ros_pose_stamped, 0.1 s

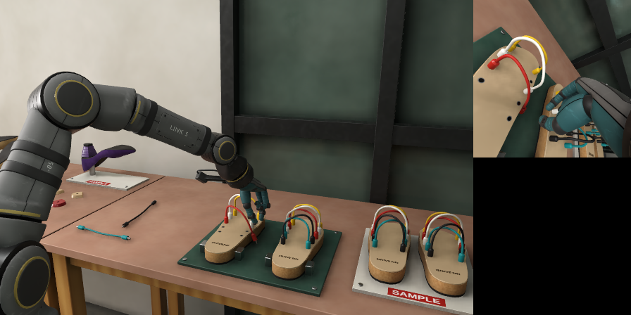R 565 -185 81, -6 -20 -98, 95 -30 1, 5, tips 13 27 103, 13 51 104, 5 36 62. Base. Camera -234 -469 454, 89 38 -26, 39 -92 -1
pose: {position: {x: 0.5652, y: -0.1847, z: 0.0815}, orientation: {x: 0.802, y: 0.588, z: -0.083, w: 0.064}}
gripper: {position: 0.0048}
thumb: {thumb_x: 0.0132, thumb_y: 0.0265, thumb_z: 0.1035}
index: {index_x: 0.0134, index_y: 0.0514, index_z: 0.1044}
middle: {middle_x: 0.0054, middle_y: 0.0364, middle_z: 0.0619}
base: {forward: 0.0000, left: 0.0000, turn_left: 0.000}

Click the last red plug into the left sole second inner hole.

pose: {position: {x: 0.5673, y: -0.1850, z: 0.0687}, orientation: {x: 0.791, y: 0.608, z: -0.050, w: 0.049}}
gripper: {position: 0.0063}
thumb: {thumb_x: 0.0126, thumb_y: 0.0267, thumb_z: 0.1031}
index: {index_x: 0.0130, index_y: 0.0509, index_z: 0.1047}
middle: {middle_x: 0.0054, middle_y: 0.0366, middle_z: 0.0621}
base: {forward: -0.0002, left: -0.0001, turn_left: 0.000}
